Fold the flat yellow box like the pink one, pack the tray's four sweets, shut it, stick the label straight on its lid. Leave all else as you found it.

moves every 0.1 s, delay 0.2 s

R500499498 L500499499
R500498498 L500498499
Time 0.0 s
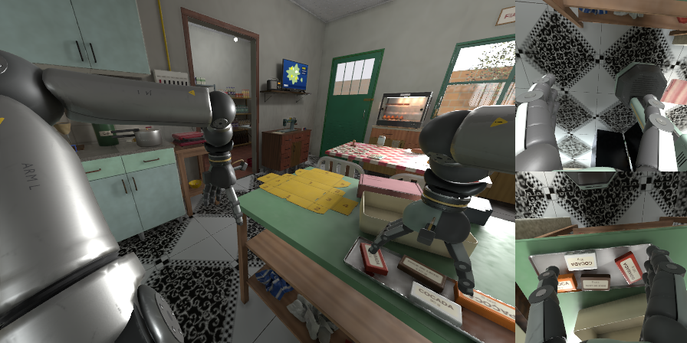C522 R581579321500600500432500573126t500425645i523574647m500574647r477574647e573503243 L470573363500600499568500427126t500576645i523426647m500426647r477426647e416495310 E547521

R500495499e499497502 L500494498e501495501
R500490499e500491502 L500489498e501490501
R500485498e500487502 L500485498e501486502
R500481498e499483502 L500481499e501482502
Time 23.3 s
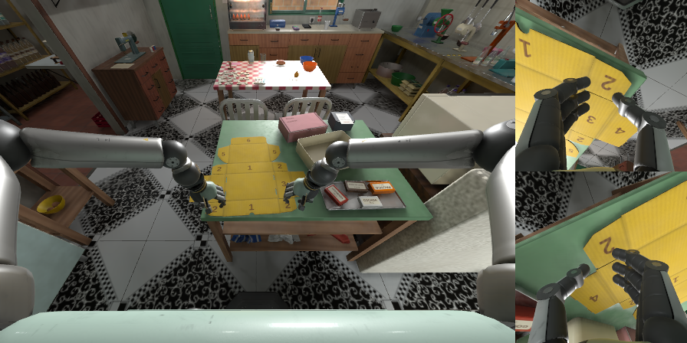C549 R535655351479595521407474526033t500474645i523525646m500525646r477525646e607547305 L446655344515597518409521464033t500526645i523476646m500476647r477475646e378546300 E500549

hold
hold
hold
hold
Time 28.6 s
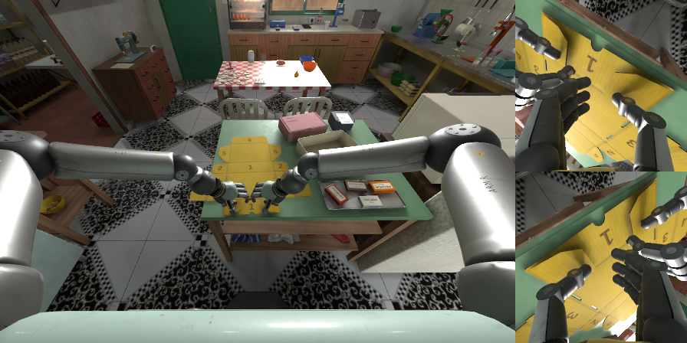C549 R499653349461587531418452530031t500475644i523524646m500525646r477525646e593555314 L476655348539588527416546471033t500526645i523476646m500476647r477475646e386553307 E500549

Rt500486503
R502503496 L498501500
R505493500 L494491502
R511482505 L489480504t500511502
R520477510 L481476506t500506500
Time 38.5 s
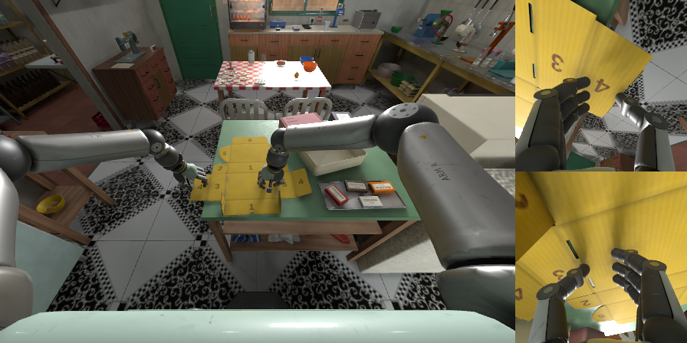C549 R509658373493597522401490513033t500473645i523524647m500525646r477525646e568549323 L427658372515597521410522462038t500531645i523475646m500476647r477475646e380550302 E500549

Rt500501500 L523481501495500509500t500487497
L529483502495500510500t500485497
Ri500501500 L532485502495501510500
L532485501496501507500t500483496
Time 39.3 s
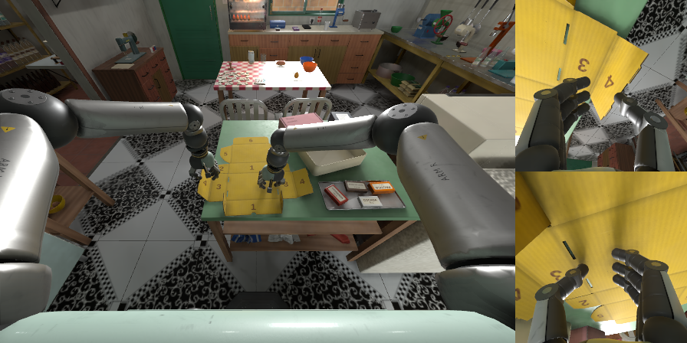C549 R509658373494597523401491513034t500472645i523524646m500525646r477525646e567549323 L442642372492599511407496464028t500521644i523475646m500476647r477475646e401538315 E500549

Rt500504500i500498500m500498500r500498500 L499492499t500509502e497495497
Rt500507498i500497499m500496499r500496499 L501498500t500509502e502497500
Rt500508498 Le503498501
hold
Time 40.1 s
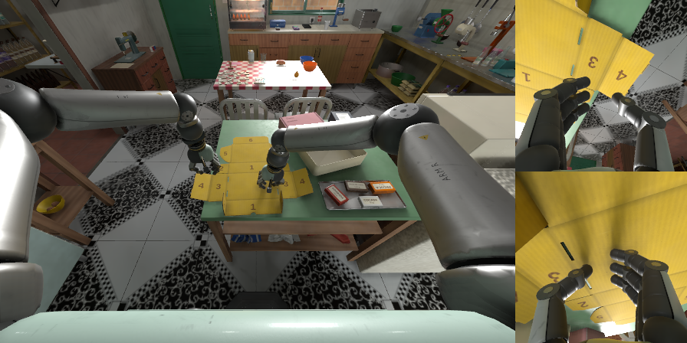C549 R509658373493597522401489513025t500478643i523522645m500521646r477521646e569549322 L442635372498599513407503465032t500526645i523475646m500476647r477475646e398534312 E500549

R521475523505504505500t500495502i500502501m500503501r500503501 L498522526513496493500
R530491531509507508500i500502501 L498522526514496493500
R537504537511509510500t500497501 L498523527514496493500
R538508539512510511500r500501500 L499523527514497492500
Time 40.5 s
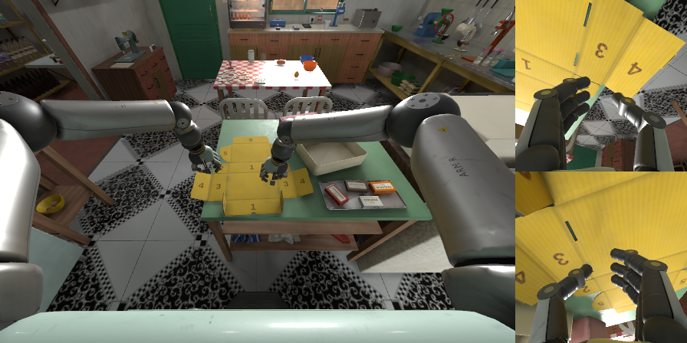C549 R513650378490596526402485515027t500477644i523523646m500522646r477522646e574544321 L442641380504597525408514462033t500526645i523475646m500476647r477475646e395540311 E500549

R538508539513510511500 L498524527514497492500
R535507535512509510500e522518491 L497522524514496493500e497525498
R521504521507505506500 L498513514509498496500
R508501507503502502500
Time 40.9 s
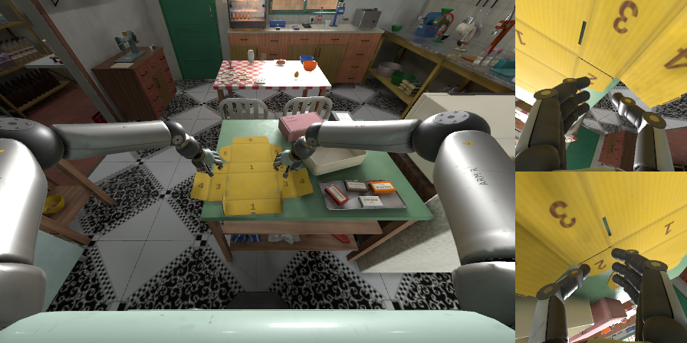C549 R531653398480586546410465526032t500474645i523524647m500524647r477524647e591553315 L441653394513588546414533462033t500526645i523475646m500476647r477475646e390553309 E500549

hold
hold
hold
hold
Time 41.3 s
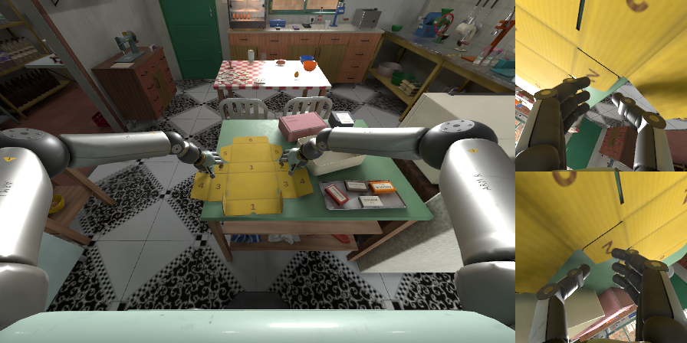C549 R534654402478584550412461527032t500474645i523524647m500524647r477525647e592554315 L441655397515585551415537463033t500526645i523475646m500476647r477475646e390554309 E500549

R499500498
hold
L500499499
hold
hold
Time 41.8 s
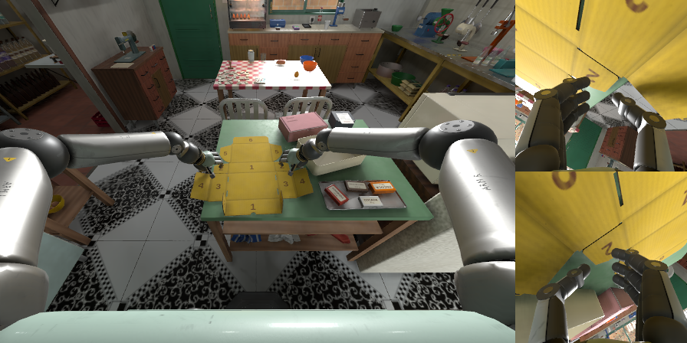C549 R534654401478584550412461527032t500474645i523524647m500524647r477525647e592554315 L441655397515585551415537463033t500526645i523475646m500476647r477475646e390554309 E500549

R498506500 L503506499
R496511501501500499500 L506512499501500499500
R494509501 L508509500
R491502500 L509503500
R489501498 L510503499t500502501
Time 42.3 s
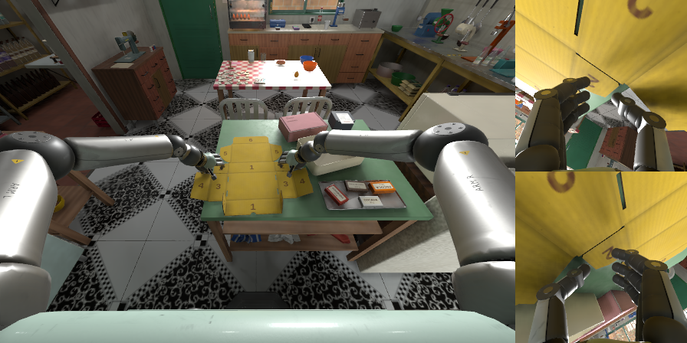C549 R532657402479583551412462526031t500475645i523524647m500524647r477525647e590556316 L443658397515584552415538464032t500525644i523475646m500476647r477475646e391556310 E500549

R491501498 L510503499
R492502498
R494503498499499501500t500502500
L505505497
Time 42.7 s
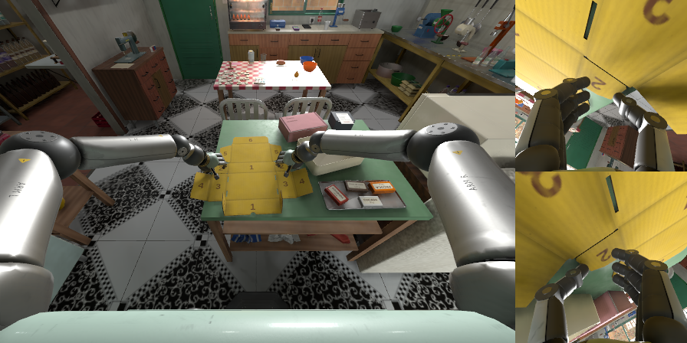C549 R530656403480583552411462527035t500471645i523524647m500524647r477525647e588556317 L445658398514584553415537464036t500529645i523475646m500476647r477475646e393557311 E500549

Rt500504500 Lt500497500
Rt500505500
R496502497t500506499 L505503497499500498500t500496500
R495500498 L505500497
R495495498t500507499 L505495497t500495500
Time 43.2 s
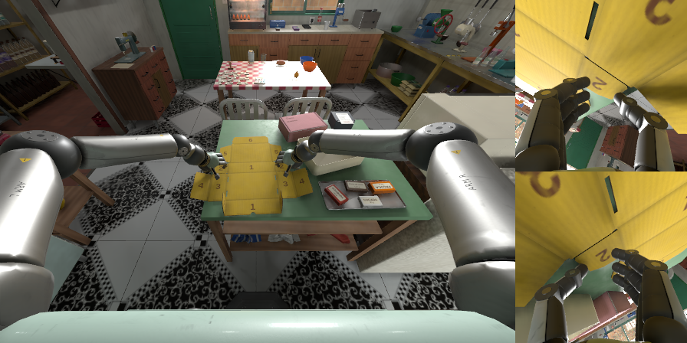C549 R530656403480584551411463526036t500471646i523524647m500524647r477525647e587556317 L445658398514584552415537463036t500529645i523475646m500476647r477475646e393556311 E500549

R493490497 L506490497
R492483498501500503500t500509498 L508483498501500497500t500492499
R490479497501500505500 L510478499502500496500t500490498e497490499
R485476497502499507500t500511498 L516475499503501493500
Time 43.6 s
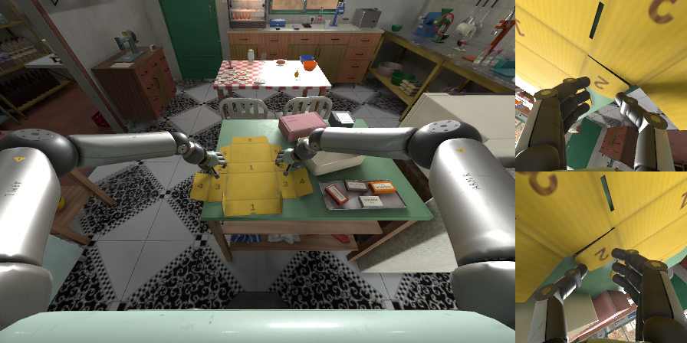C549 R529653402480584551411462527037t500469646i523524647m500524647r477525647e589554316 L445654397515584552415538463039t500532647i523475646m500476647r477475646e391555310 E500549

R479476497502499510500t500513497e506493498 L521475499503501490500t500487497
R473480496503499513500t500514497 L527479499504501488500t500485497
R468486496503499514500t500516496 L532487499504501487500t500483496
R465498496502499514500t500516497 L535498500504501487500t500484496
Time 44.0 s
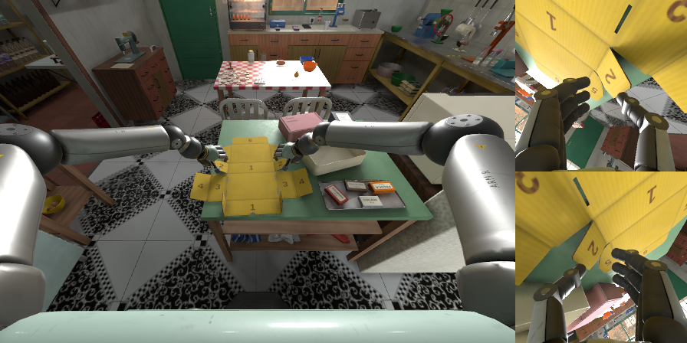C549 R524642403471579555416452525037t500469646i523524647m500524647r477525647e593550315 L450643399522579557419548465039t500532646i523475646m500476647r477475646e388551309 E500549

R470506500502500512500t500509498 L531506503504500488500t500490498
R473509499503500510500t500501501 L528509502503500490500t500499500e506516503
R474509496503500507500t500498501 L526509499503500493500t500502501e511514506
R476513495t500496502 L524513497t500504502e515513508
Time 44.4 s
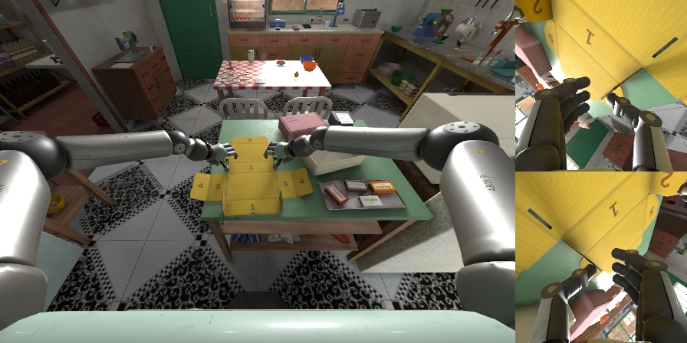C549 R512642401460572556424440523022t500484642i523524647m500524647r477525647e593554314 L463643398534573560427560468023t500516642i523475646m500476647r477475646e388555307 E500549

R483514497t500494502 L518514498t500506502
R491509498500500500500t500493502 L508509499500500500500t500507502
Rt500493502 Lt500507502
Rt500493501 Lt500507501
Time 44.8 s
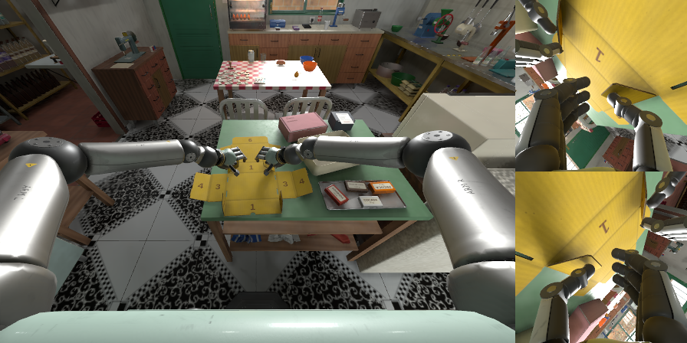C549 R503647400457569558426436522026t500481644i523524647m500524647r477525647e588560316 L471649398537570561429564469026t500519644i523475646m500476647r477475646e393560311 E500549

Rt500494501 Lt500506501
R500499499t500495501 Lt500505501
R499501499t500496500 L502501499500500501500t500504501
R497504499499500499500t500497500 L505503499
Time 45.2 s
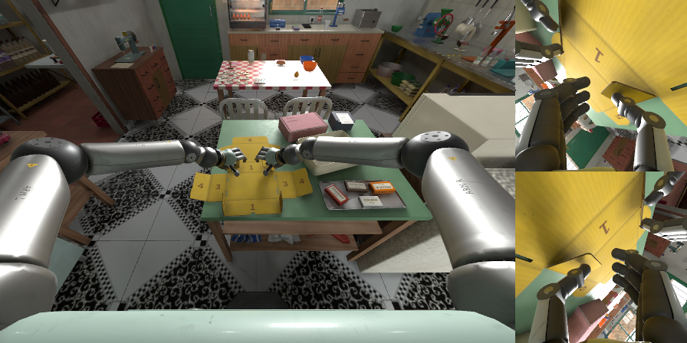C549 R503647400457569558426436522032t500474645i523524647m500524647r477525647e587561316 L471649398536570561429564469033t500526645i523475646m500476647r477475646e393561311 E500549

R494513499498500496500 L508513500498500504500
R491522499498500494500 L510522500497500506500t500501500
R494518499499500495500t500499500 L507517500498500505500
Rt500499501 Lt500501500
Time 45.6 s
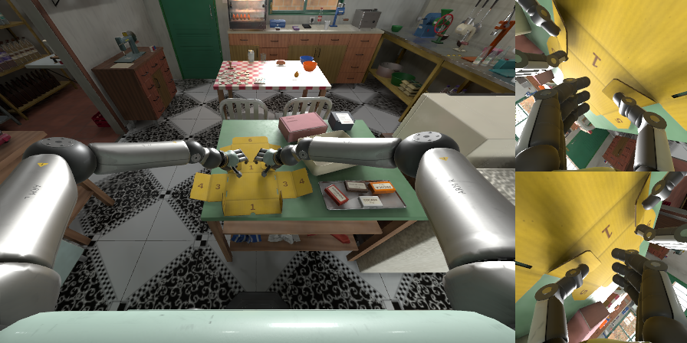C549 R501651400460572556424439523034t500472645i523524647m500524647r477525647e585562317 L474653398533573560427560468035t500528645i523475646m500476647r477475646e396562312 E500549

R498505498
Rt500496502 Lt500503501
R498503498499499501500 L501503499499501499500
R500494499496494499500 L497494499496506501500
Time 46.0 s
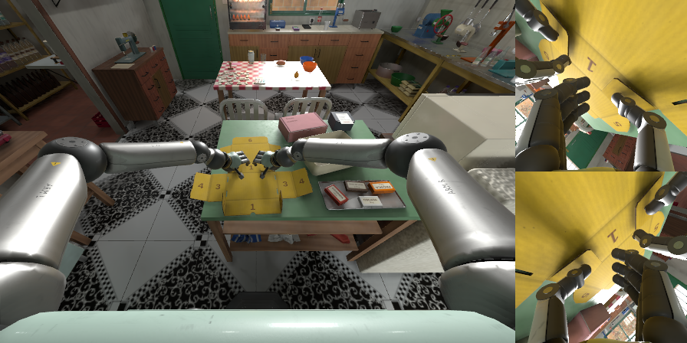C549 R501654401463574556422442523030t500476644i523524647m500524647r477525647e581563319 L474655399531574559425557467032t500525644i523475646m500476647r477475646e400563315 E500549

R505483499492489497500t500495502 L492484498492512503500t500504502
R513476501491486496500t500495502 L484477499491514504500
R519477501491485495500t500500501i500499500m500499500r500498500e494476503 L479478498491514504500t500500501i500501500m500501500r500501500e500476503
R521486501491486494500t500506499i500495500m500495500r500495500e487482506 L479486499490515504500t500494499i500505500m500505500r500504500
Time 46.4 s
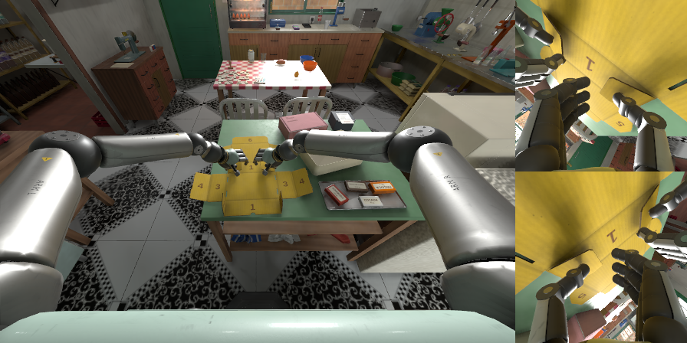C549 R503648400459580544416448517034t500472646i523524647m500524647r477525647e581557318 L471650398535581547418551474035t500528646i523475646m500476647r477475646e399556314 E500549

R519494502491486494500t500508499r500495500e480491506 L482494500490515504500t500493499
R517501503490486495500t500508499i500495500m500495500r500495500e472499508 L484501501490514504500t500493499i500505500m500505500r500504500
R516503503490485495500t500507499i500495500m500495500r500495500e463502508 L484504501490514505500t500494499i500505500m500505500r500504500
R515505502491486495500t500506500i500495500m500495500r500495500 L484505500490515505500t500495500i500505500m500505500r500504500
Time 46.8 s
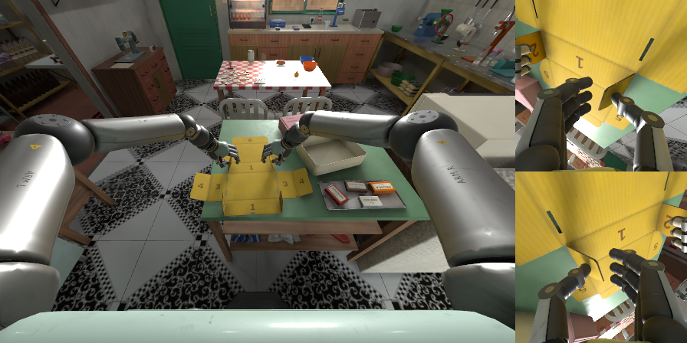C549 R511646401459588523410457505024t500477645i523520647m500520647r477520647e574551321 L462647398538588526411543485025t500523645i523480646m500480647r477479646e403550316 E500549

R515503502491487495500t500506500i500495500m500495500r500495500 L486503500491514504500t500495500i500505500m500505500r500504500
R509501499494491496500t500505500i500495500m500495500r500495500 L492501499495508503500t500495500i500505500m500505500r500504500
R502497498t500506500i500495500m500495500r500495500 L497499498498503501500t500495500i500505500m500505500r500504500
Rt500506500i500495500m500495500r500495500 Lt500495500i500505500m500505500r500504500
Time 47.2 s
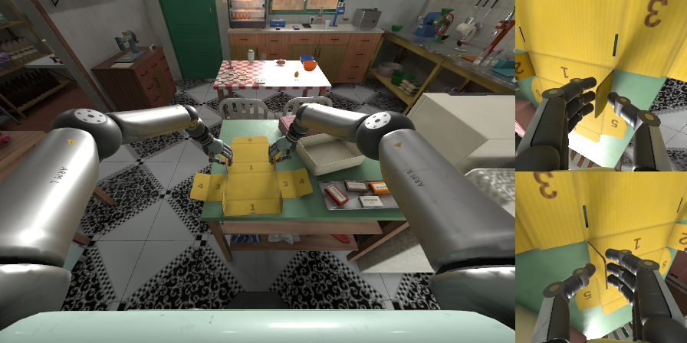C549 R517648402462593504408463492012t500484645i523514647m500514647r477514647e558555322 L457649398537593508407537497014t500517645i523485647m500486647r477483646e415551319 E500549

Rt500506500i500495500m500495500r500494500 L501499498t500495500i500505500m500505500r500504500
Rt500506500i500495500m500495500r500494500 Lt500495500i500505500m500505500r500504500
R500500498t500506500i500495500m500495500r500494500 Lt500495500i500505500m500505500r500504500
Rt500504498i500498499m500498499r500498499 Lt500495500i500505500m500505500r500504500
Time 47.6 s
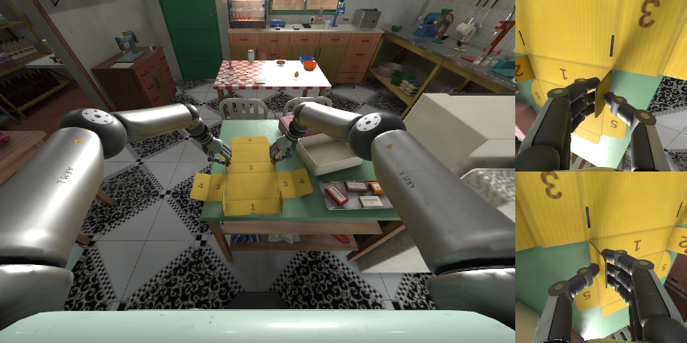C549 R517647402463593504407463492002t500489646i523509647m500509647r477509647e558554323 L456649398537593508407537498003t500512645i523491647m500491647r477488646e416551320 E500549

Rt500511494i500494497m500495497r500494497 Lt500501500i500501500m500501500r500504500
Rt500519489i500491495m500491495r500490494 Lr500504500
Rt500521488i500489495m500490495r500489494 Lt500501499i500500499m500500499r500504500
Rm500489495r500489495 Lt500494498i500504499m500504499r500501500
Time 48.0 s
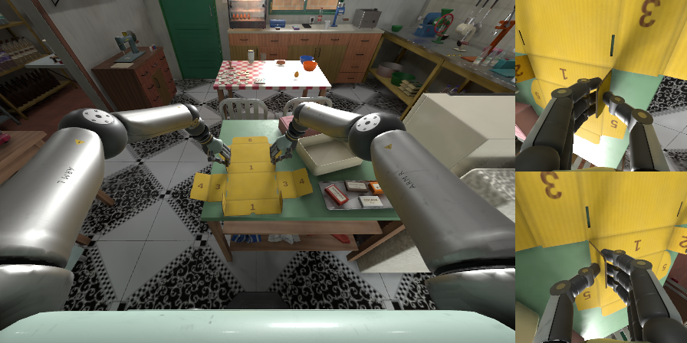C549 R517647402463593504407463492000t500491645i523508647m500508646r477507647e558555323 L456649398537593508407537498001t500511646i523492647m500493647r477492646e416551320 E500549

Lt500486494i500508497m500508497r500504498
R500498497 Lt500479490i500511495m500511495r500507496
R500498496 Lt500479489i500512494m500512494r500509495
hold
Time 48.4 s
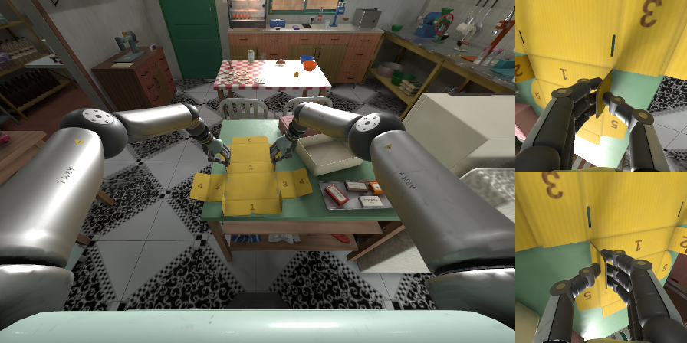C549 R517647402463593504407463492000t500492644i523507646m500507646r477507646e558554323 L456649398537593508407537498000t500510645i523494647m500494647r477493646e416551320 E500549

hold
hold
R502500493507500501500 L500498494508500501500
R502498489515500501500e555493494 L501496491515500501500
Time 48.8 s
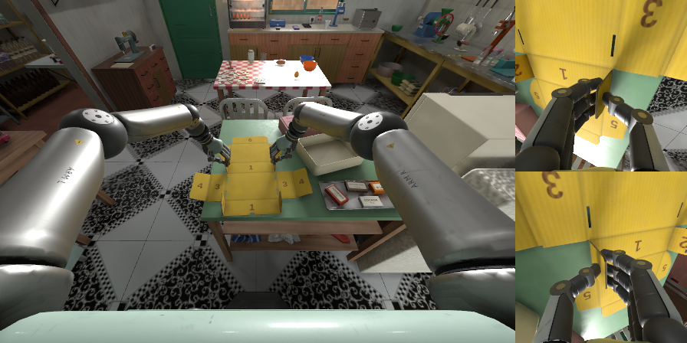C549 R517647401463593504407463492000t500492644i523507646m500507646r477507646e558554323 L456649398536593508407537497000t500509644i523494646m500494647r477493646e416551320 E500549

R502495487518500501500 L501495487518500501500
R501496488518499501500 L502495488518501501500
R500497489518499501500 L501496490518501500500
R500499488519500502500 L500499489518500500500
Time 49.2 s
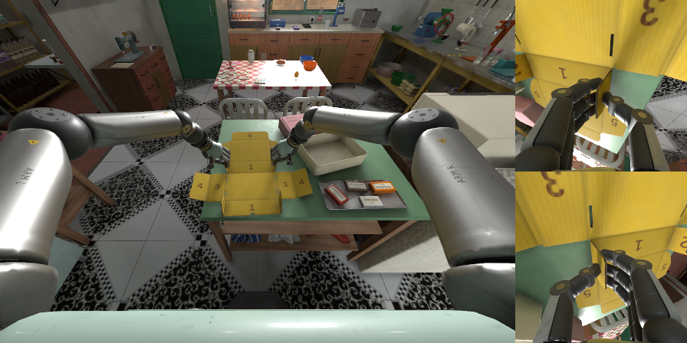C549 R517646398462589526408465483000t500492644i523507646m500507646r477507646e581550319 L456647395535589529406534506000t500509644i523494646m500494647r477493646e398547314 E500549

R500501488519500502500 L501500488518500501500e477505486
R500501488518499501500 L501500488519501501500e481506488
R501502487518499501500 L501501488519501500500e481511487
R500504488518500502500 L500502488518500500500
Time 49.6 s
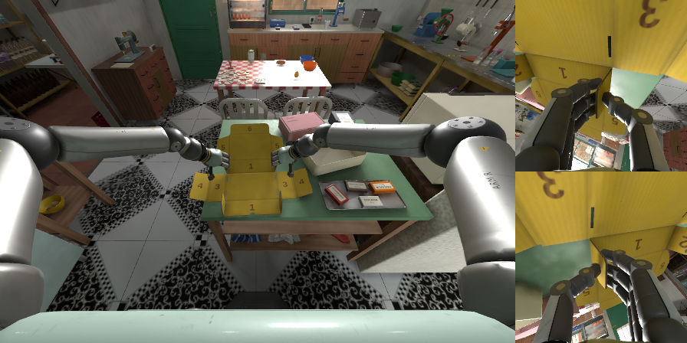C549 R517646394460578549408470474000t500492644i523508646m500507646r477507647e595552313 L457647391534579552406530516000t500509644i523494646m500494647r477493646e387549307 E500549

R500505488518500502500 L500504488518500501500e484526486
R501505489517499501500 L501504490518500501500e487528487
R501504493511499500500 L499503493511500501500
Lt500481491i500512495m500513494
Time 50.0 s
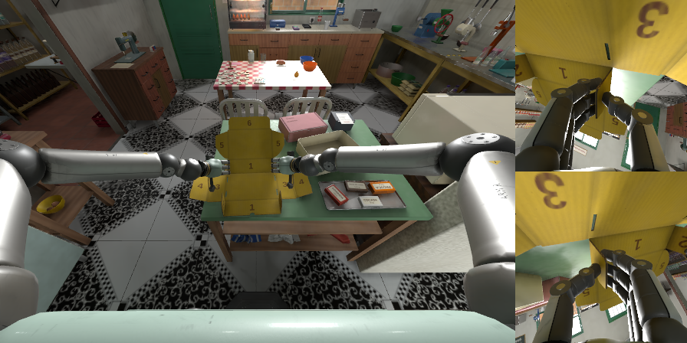C549 R518647390459562567409475467000t500492644i523508646m500507646r477507647e603559308 L457649387533563570406524523000t500509644i523494646m500494647r477493646e380558301 E500549

L501501500501501500500
hold
Rt500518491i500488495r500489495
R500502499t500517491i500489495m500491496 Lt500483492i500511496m500512495r500508496
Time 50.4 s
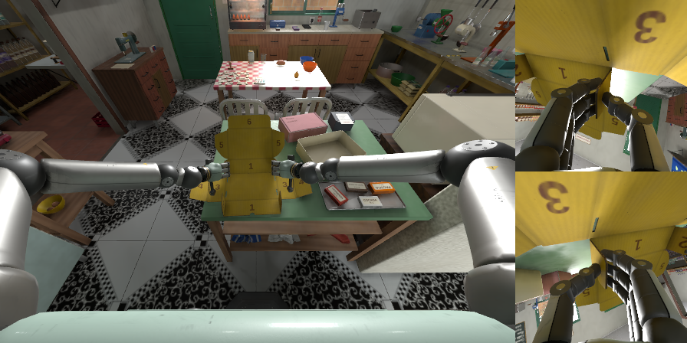C549 R518647390459560569409476466000t500492644i523508646m500507646r477507647e603560308 L457649386533561572406523524000t500509644i523494646m500494647r477493646e379559301 E500549

R500503497499500500500t500514494i500491497m500492497r500491496 L500502498500500500500t500486494i500509497m500510496r500506497
R501505495498500500500t500512495i500492497m500493498r500492497 L500504495499500500500t500489495m500509496r500505498
R501507494498500500500t500510496i500493497m500494498r500493497 L501506494497500500500t500490496i500508497
R501508493497499500500t500509496i500494497m500495498r500494497 L501507494496501500500t500491496i500507497m500508496r500504498
R501509493495499499500 L501508493496501500500t500492497m500508497
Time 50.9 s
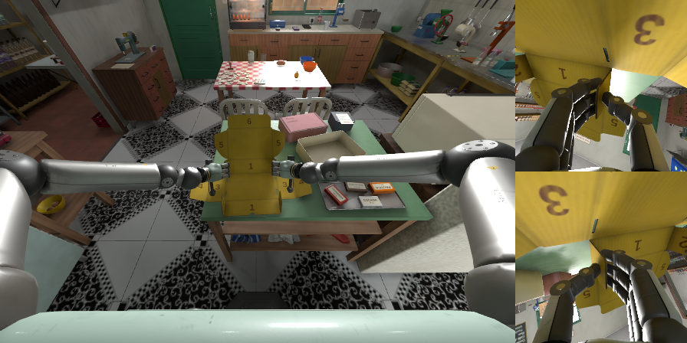C549 R518647389459560568409476467000t500491645i523508647m500508646r477507647e604560308 L457649385533561572406524523000t500509645i523494647m500494647r477493646e379560301 E500549

R501510493494499499500t500508497i500495498r500494498 L500509493495500500500t500493497
R500510493493500499500t500507497m500495498r500494498 L500510493494500500500m500507497r500504499
R501511493493500499500 L500510493493501500500t500494498i500506497
R501511494493499499500t500506498i500494497 L500510494492501500500
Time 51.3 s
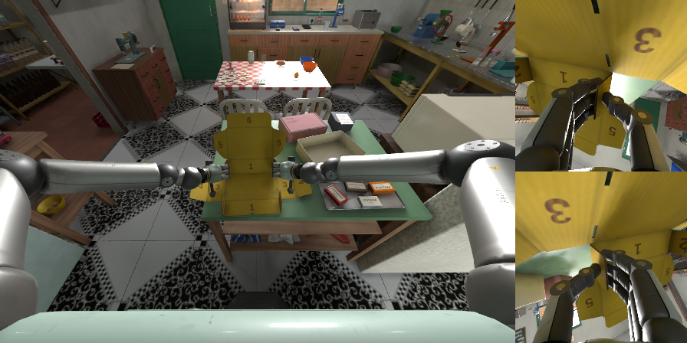C549 R518649387459564565409474468000t500492644i523508647m500508646r477508647e604560308 L457650384533564569406525522000t500509644i523493647m500493647r477492646e379559301 E500549

R501511495492499499500t500505498 L500511495492500500500t500495499i500507497m500508497
R501511495492500499500i500493497 L500511495492500500500
R501511495491500499500t500504499 L499511495491501500500t500496499
R501511497491500499500 L499511497491501500500
